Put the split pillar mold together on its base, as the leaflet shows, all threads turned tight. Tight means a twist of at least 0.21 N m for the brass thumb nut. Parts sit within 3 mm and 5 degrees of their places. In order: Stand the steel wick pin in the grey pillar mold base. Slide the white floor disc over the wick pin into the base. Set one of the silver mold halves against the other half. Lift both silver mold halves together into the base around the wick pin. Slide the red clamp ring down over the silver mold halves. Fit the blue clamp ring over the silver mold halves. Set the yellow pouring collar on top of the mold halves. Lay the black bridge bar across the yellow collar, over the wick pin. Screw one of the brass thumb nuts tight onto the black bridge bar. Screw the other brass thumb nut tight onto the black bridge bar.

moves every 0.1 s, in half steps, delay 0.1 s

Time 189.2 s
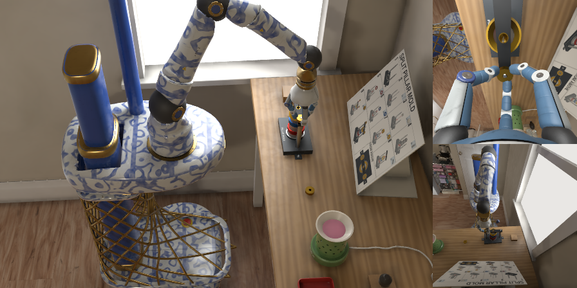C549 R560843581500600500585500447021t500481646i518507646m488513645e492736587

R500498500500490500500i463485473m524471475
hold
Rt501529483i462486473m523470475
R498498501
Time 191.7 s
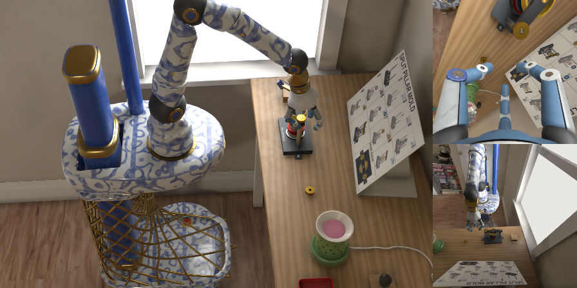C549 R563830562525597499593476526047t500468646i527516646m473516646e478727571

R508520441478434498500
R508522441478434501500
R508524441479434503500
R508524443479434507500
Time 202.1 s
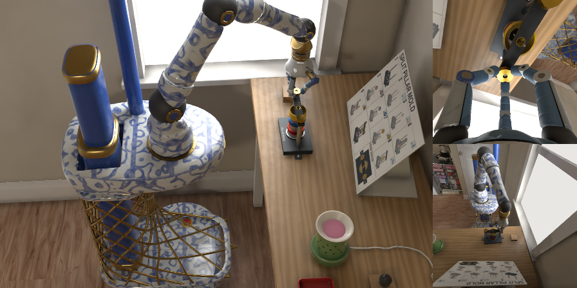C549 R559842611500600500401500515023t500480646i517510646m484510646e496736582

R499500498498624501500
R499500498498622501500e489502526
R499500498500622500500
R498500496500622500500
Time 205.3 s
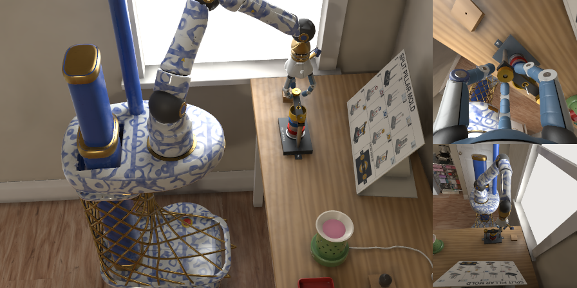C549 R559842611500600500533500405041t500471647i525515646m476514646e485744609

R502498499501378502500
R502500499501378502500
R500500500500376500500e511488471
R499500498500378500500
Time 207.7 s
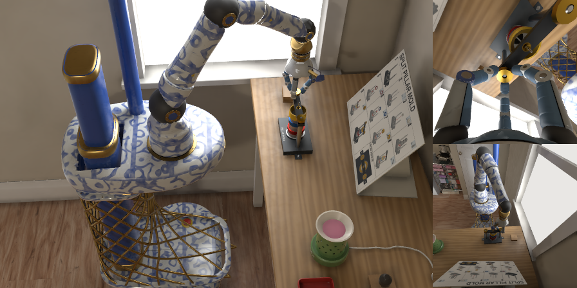C549 R559842611500600499402500481027t500479647i519511646m480511646e497737580

R499500498500546500500i501500500m504498500e493500513
R500500500500592500500t500506498i495497497m504498498
R501500502500616500500t500512496i489494494m510493494
R500500500500622500500t500516494i484491491m514489491
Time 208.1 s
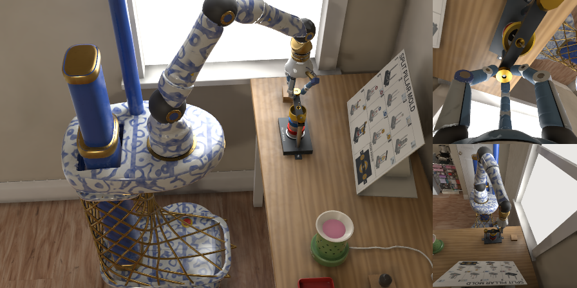C549 R559842611500600500403500524025t500479646i517509646m483512646e496737583

R500500500499620498500
R500500500499622498500e488500527
R500500500500624500500t500513494i486490492m513488492
R500500500500622500500
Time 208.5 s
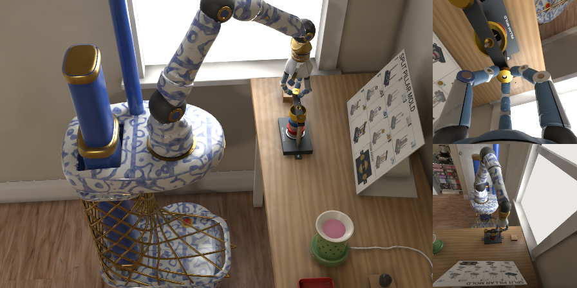C549 R559842611500600500457500590023t500480646i516510646m483512646e494737588

R499498498500622500500
R499498498500624500500
R499500498498624501500
R499500498498622501500e490508531
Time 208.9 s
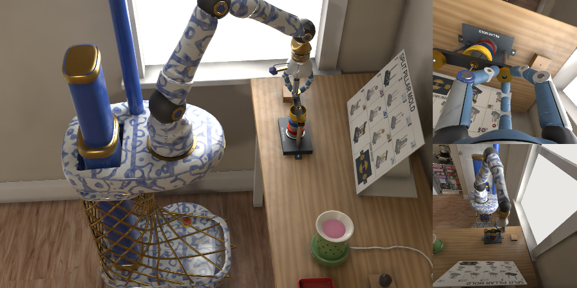C549 R559842611500600500544500590023t500480646i516510646m483512646e492737592

R499500498500622500500
R499500498500620500500
R499498498500622500500
R499498498497622499500i487489492m512487492e486510533
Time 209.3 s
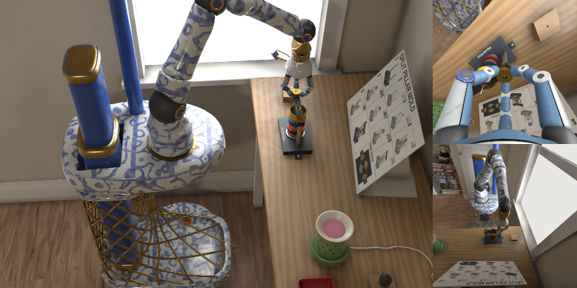C549 R559842611500600501594500533023t500480646i516510646m483512646e490739596

R498500496497622499500
R497500499500622500500
R497500499500622500500e487514535
R497500499500624500500
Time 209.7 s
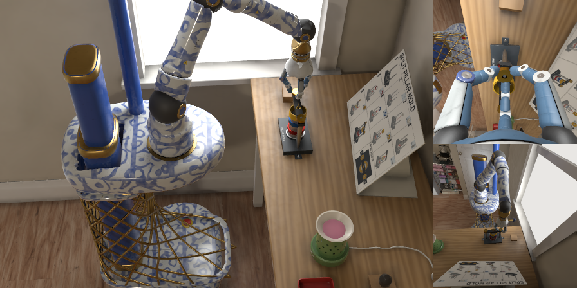C549 R559842611500600500585500448023t500480646i516509646m483511646e488741603

R497500499498622501500
R497500499498622501500e486524542
R497500499497622499500
R497500499499622498500
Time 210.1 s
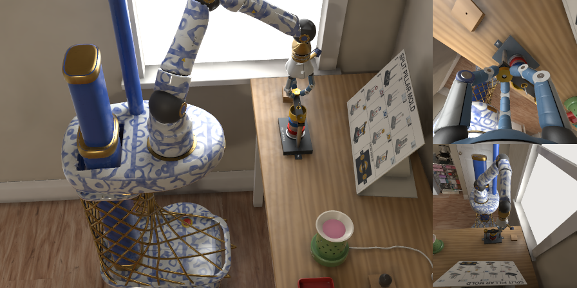C549 R559842611500600500512500401023t500480646i516509646m483511646e485745611

R497500499500622500500
R498500501498616501500t500511495i489492494m510491494e492532539
R498500501498578501500t500504498i496497498m504496498
Rt500499500i501500500m500501500
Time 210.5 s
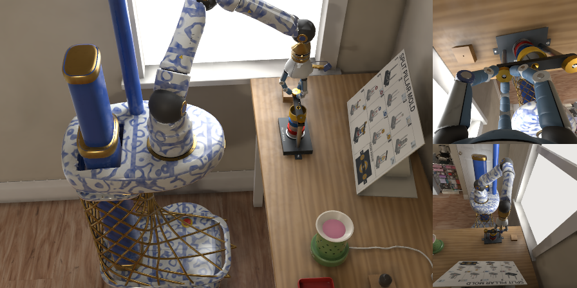C549 R559842611500600500432500427023t500480646i516509646m483511646e483751618

R500500500500464500500t500499500i501501500m499500500
R500500500500410500500t500499500i501501500m498501500
R500498500501382502500t500498500i502501500m498501500e508472466
R500498500501376502500t500495500i505502500m495503500
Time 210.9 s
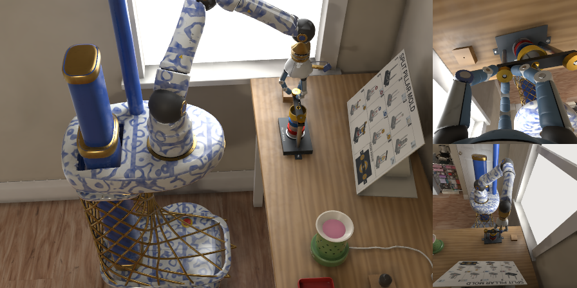C549 R559842611500600500445500417027t500478646i518511646m482511646e483749617

R500500500500376500500t500493500i507503500m494503501
R500500500502378499500t500495500
R500498500503378501500e509480463
R500498500501378502500m498500500
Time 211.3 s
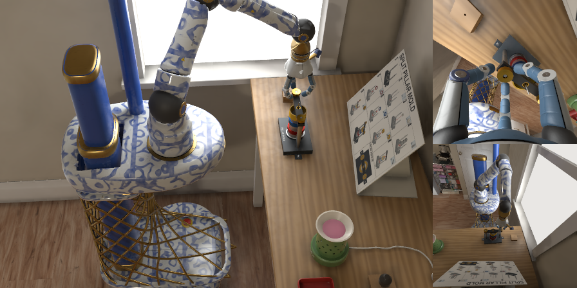C549 R559842611500600500531500405040t500471647i524514646m477514646e485744609

R500500500500378500500
R499500498502378499500
R499500498500376500500
R500498500501378502500e511490474
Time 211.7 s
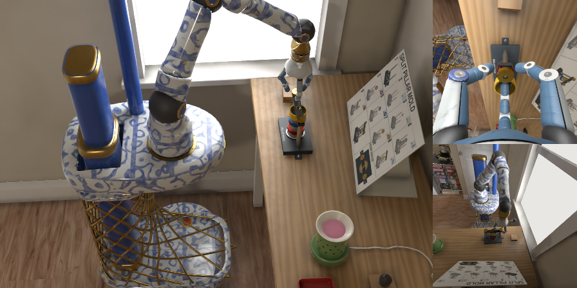C549 R559842611501600500593500464043t500471647i526514646m475514646e488740601

R503498501501378502500
R502500499501378502500
R500500500500378500500
R500498500500378500500
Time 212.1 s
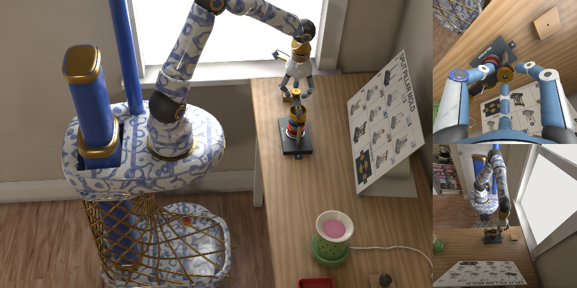C549 R559842611500600500586500551043t500471647i526514646m475514646e491738595

R500498500501378502500
R500500500501378502500e509496479
R500500500502378499500
R498500501502378499500
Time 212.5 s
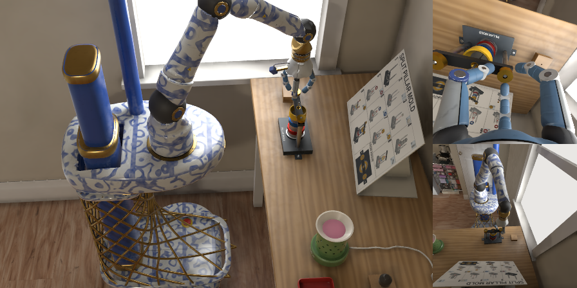C549 R559842611499600500514500599043t500471647i526514646m475514646e493737590

R499500498500378500500
R499500498500376500500
R500500500501378502500e507500484
R500498500501380502500t500502500i498500500m502499500
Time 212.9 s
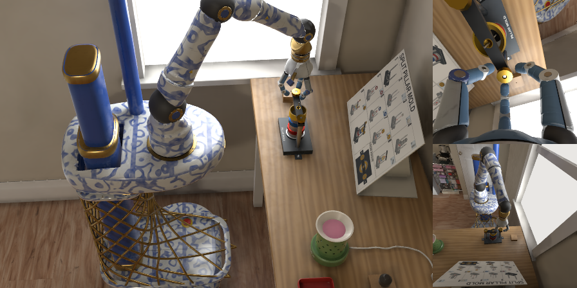C549 R559842611500600500432500573043t500471647i526514646m475514646e495736584

R500500500500378500500t500505500i496498500m504498500
R502500499500384500500
R500500500500422500500t500505500i496498500m504498500
R500500500500468500500t500505500i496498500m504498500
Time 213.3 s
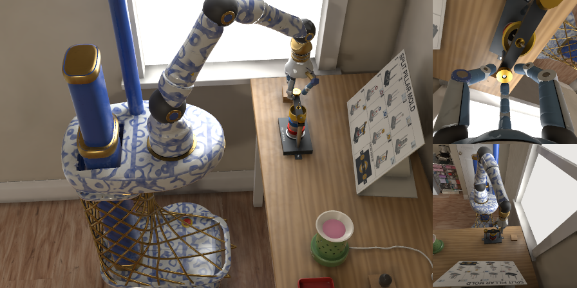C549 R559842611500600500400500494036t500475647i523513646m478513646e497737581

Rt500505500i496498500m504498500
Rt500505500i496498500m504498500
R500498500500508500500t500500499i496498500m504497500
R498498501500546500500t500499500i496498500m500499500
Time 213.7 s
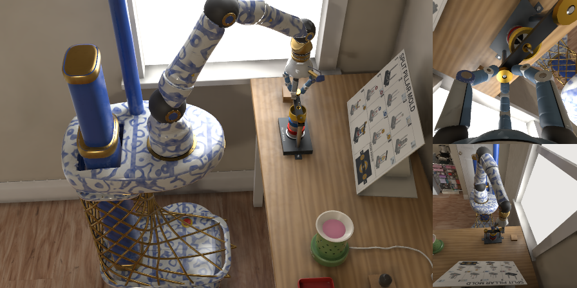C549 R559842611500600500402500481026t500480647i519511647m482511647e497737580

R498500501500590500500t500506498i495497498m505496497
R500500500500616500500t500512496i490494495m511493494
R502500499500622500500t500516493i485492491m516489491e488500525
R499500498499622498500
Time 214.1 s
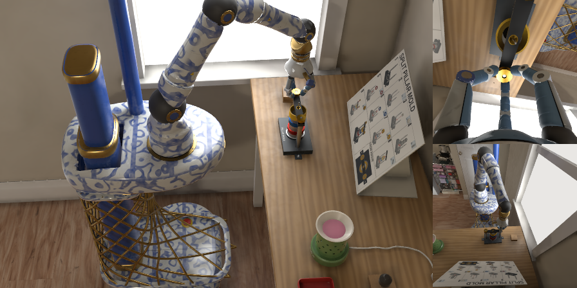C549 R559842611500600500406500534024t500480647i517510646m483511646e496737582

R499500498499622498500i487491492
R500498500500624500500t500513494
R500498500500624500500m515488491
R499500498498624501500
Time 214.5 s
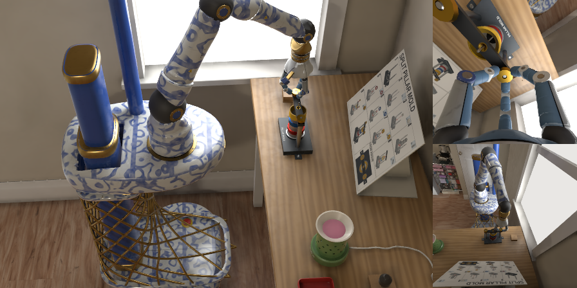C549 R559842611500600500478500598023t500481646i516510646m484511646e493737588

R499498498500622500500e489506529
R499498498500624500500
R499498498500622500500i487490492m514487491
R499500498500620500500
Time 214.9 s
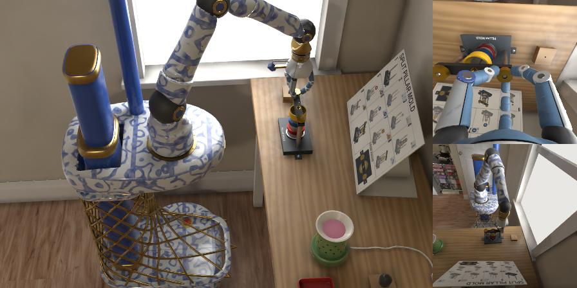C549 R559842611500600500554500584023t500481646i516510646m484511646e491738593

R499500498500620500500
R497498499498622501500e488508532
R497498499498622501500
R497500499500624500500m513486491
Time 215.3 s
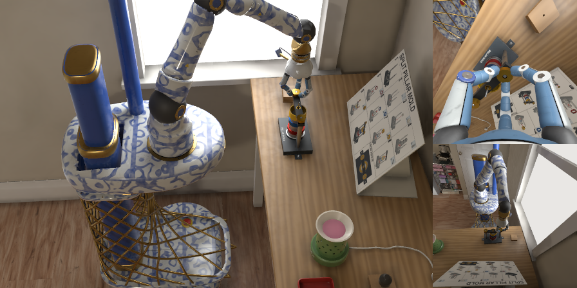C549 R559842611500600500599500512023t500481646i516510646m484511646e489739598

R497498499499622498500
R497498499498622501500e486516537
R497500499500624500500
R497500499499624498500
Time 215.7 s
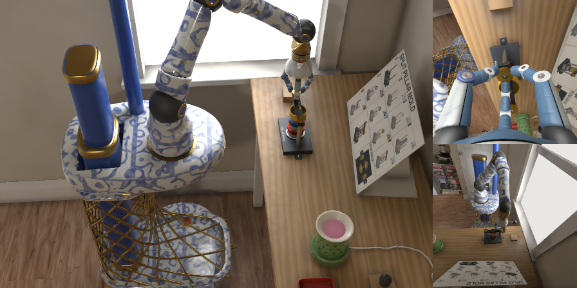C549 R559842611500600500563500422023t500481646i516510646m484511646e486743607

R497498499498620501500
R498498501498622501500m512486492e489526543
R498500501500622500500
R498500501499622498500
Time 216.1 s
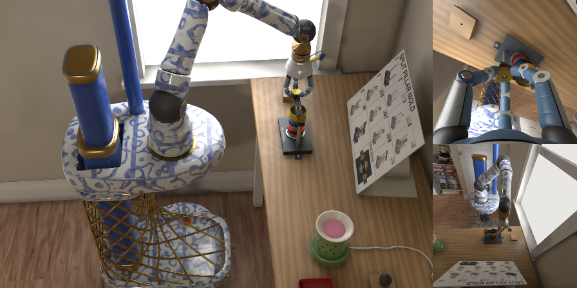C549 R559842611500600500491500400023t500480646i516510646m484510646e485746612

R498498501498616501500t500511495i489492494m511490494e490532540
R498498501498580501500t500504498i496497498m504496498
R500500500500530500500t500499500i501500500m500501500
R500500500500464500500i501501500m499500500
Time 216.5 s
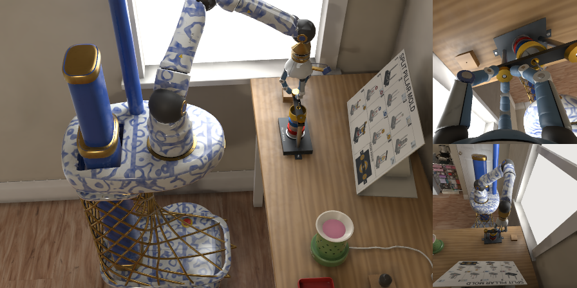C549 R559842611500600500424500435024t500480646i517510646m483511646e483752620

R500500500500410500500t500499500i501501500m498500500
R500498500500384500500t500498500i502501500m498501500
R499498498500378500500t500495500i504501500m495503500e509474463
R499498498500376500500t500492500i507503500m494503500
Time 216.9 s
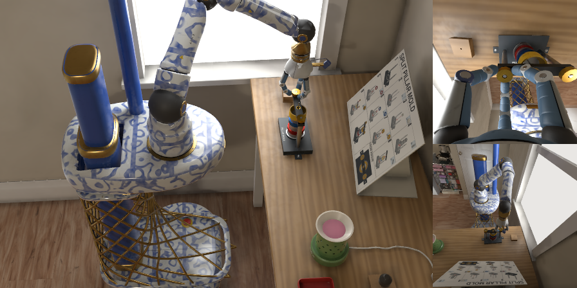C549 R559842611500600500475500403029t500477647i519512646m481512646e484746613

R500500500501378502500t500494500m494503500
R500500500501376502500t500497500
R500500500502378499500
R500498500502378499500e509484467
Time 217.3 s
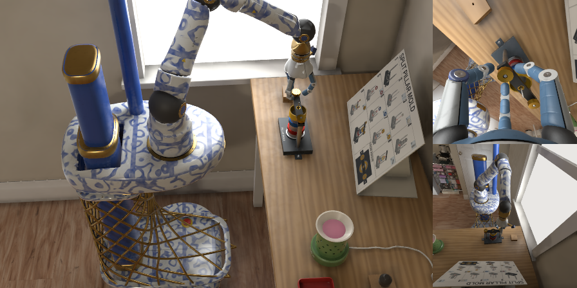C549 R559842611500600500551500414042t500470647i525515646m475515646e486743607

R500498500501378502500
R500500500501376502500
R501500497500378500500
R499498498500380500500
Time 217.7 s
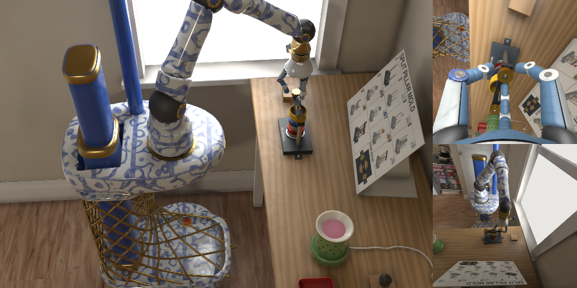C549 R559842611500600500599500487043t500470647i526515646m475515646e489740600

R500498500501378502500e510494476
R500500500501376502500
R500500500500378500500
R500498500500380500500
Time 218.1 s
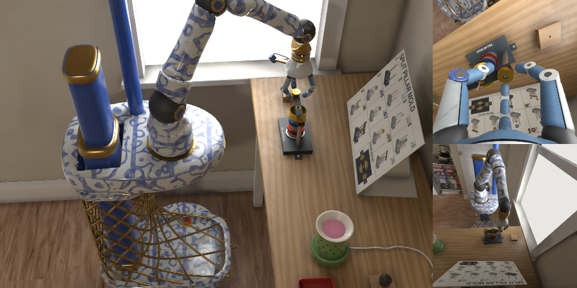C549 R559842611500600500572500569043t500470647i526515646m475515646e491738594

R500500500501378502500
R500500500501378502500
R500500500502378499500e508498482
R500498500502380499500
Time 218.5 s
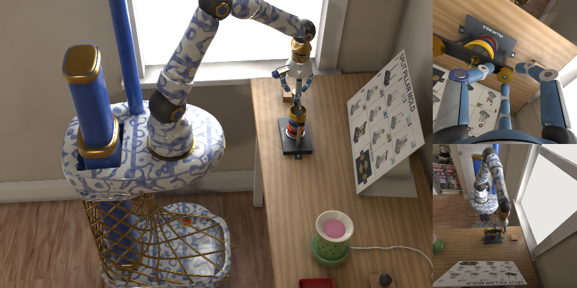C549 R559842611500600500481500598043t500470647i526515646m475515646e494737587

R500500500500378500500
R500500500500376500500
R500500500501378502500t500503500i498499500m501499500
R499498498500378500500t500506500i496498500m504497500
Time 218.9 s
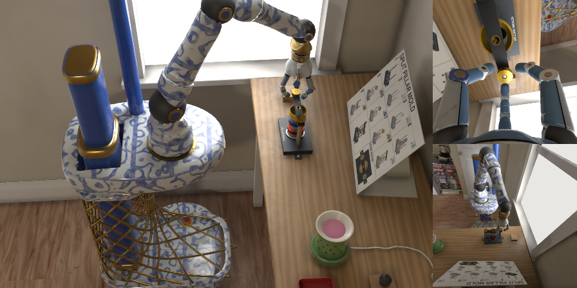C549 R559842611500600500417500556043t500470647i526515646m475515646e495737584

R499500498500386500500e507500484
R500500500500424500500t500506500i496498500m504498500
R500500500500468500500t500505500i496498500m504498500
Rt500505500i496498500m504498500
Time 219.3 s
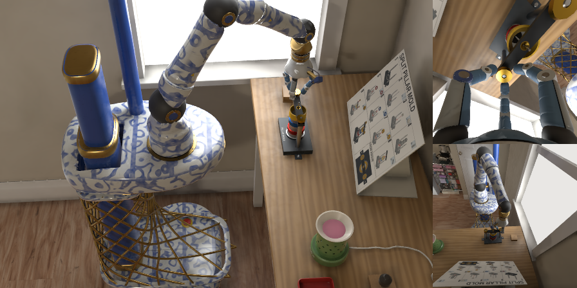C549 R559842611500600500401500483033t500477647i522513646m478513646e497737580

Rt500501500i496498500m504498500
Ri496498500m504498500
Ri496498500m502499500
Rt500505499i497498499m503498499
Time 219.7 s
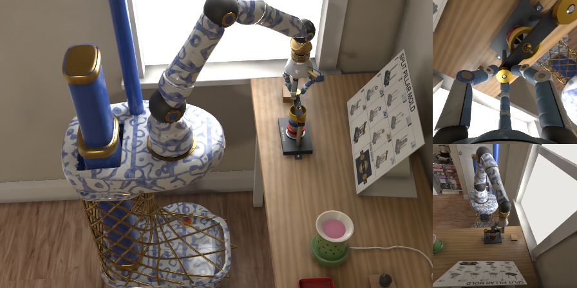C549 R559842611500600500402500481025t500479647i518510647m482510647e497736580

R498500501t500510496i492495495m509495495
Rt500512495i489494494m512493494
hold
Rt500512495i488493494m512493494
Rt500513494i486492493m514492493
R498500501500522500500t500514494i485491492m515491492
R498500501500568500500
R498500501500606500500i485492492m514490492
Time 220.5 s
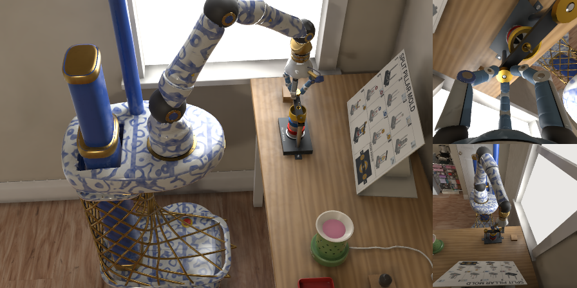C549 R559843611500600500401500486023t500480647i517509646m484510646e497736580

R498500501500622500500i484493492
R498500501500622500500
R500500500500622500500e489502526
R500500500500624500500
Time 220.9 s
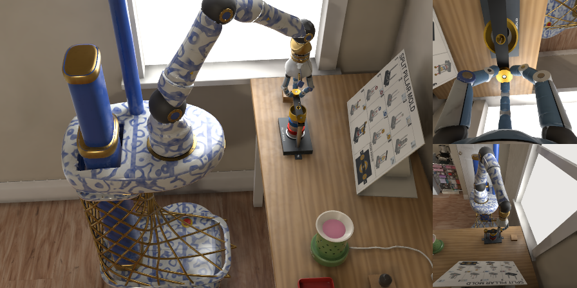C549 R559843611500600500430500571023t500480647i517509646m484510646e495737585

R500500500500624500500
R499500498500622500500
R497500499498622501500
R497498499498624501500e489506529
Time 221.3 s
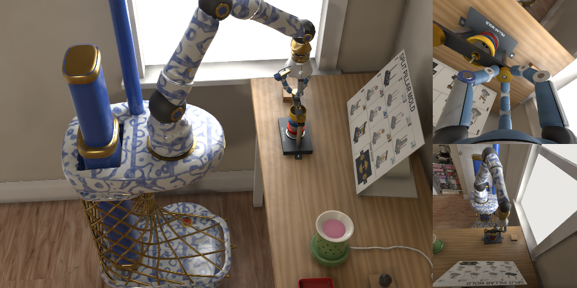C549 R559843611500600500500500600023t500481647i517510646m483510646e493737589

R500498500500622500500
R500500500500622500500
R499500498500622500500m515488491
R499500498499624498500e487508530
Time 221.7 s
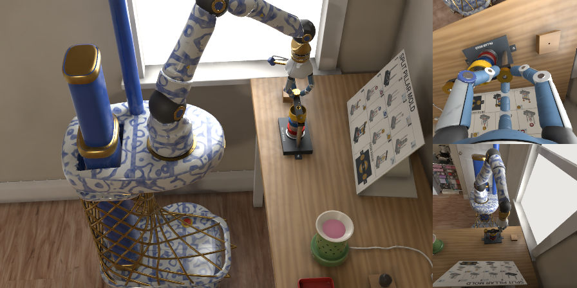C549 R559843611500600500578500563023t500481647i517510646m483511646e491738594

R497500499499622498500
R497500499500620500500
R499500498500620500500
R499500498498622501500e489516538
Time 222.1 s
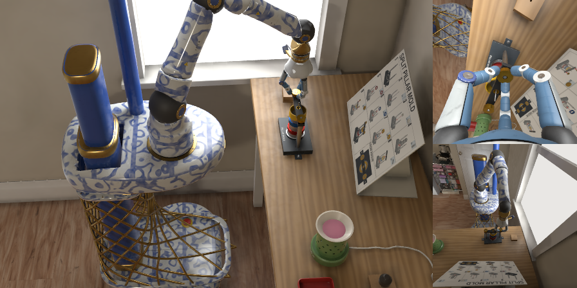C549 R559843611500600501595500468023t500481647i517510646m483511646e488740602

R496500497498624501500
R496500497500624500500
R496500497500622500500e487520539
R497500499498622501500
